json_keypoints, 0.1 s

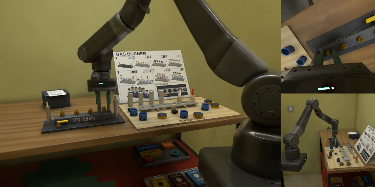R 438 440 59, 0 0 -100, 8 100 0, 27. Base. Camera -409 337 325, 97 -6 -24, -6 -100 -1
{"arm": {"points": [437.5, 439.7, 178.7, 435.6, 415.9, 58.7, 439.5, 463.1, 58.6]}, "base": [0.0, 0.0, 0.000]}

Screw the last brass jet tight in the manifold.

{"arm": {"points": [437.4, 440.2, 178.8, 441.6, 416.6, 58.8, 433.2, 463.2, 58.7]}, "base": [0.0, -0.1, 0.000]}
